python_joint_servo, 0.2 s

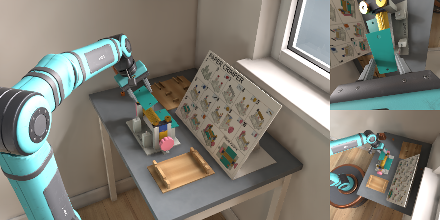R joints -33 -11 117 -19 60 -33, 537 237 172, 36 -10 -93, -89 25 -38, 55. Camera -136 -617 903, 54 59 -60, 73 -68 0
arm.servo_j([-0.580, -0.191, 2.050, -0.333, 1.040, -0.584])
arm.gripper.move(0.055)

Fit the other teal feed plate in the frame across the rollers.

arm.servo_j([-0.634, -0.275, 2.169, -0.480, 0.980, -0.430])
arm.gripper.move(0.045)
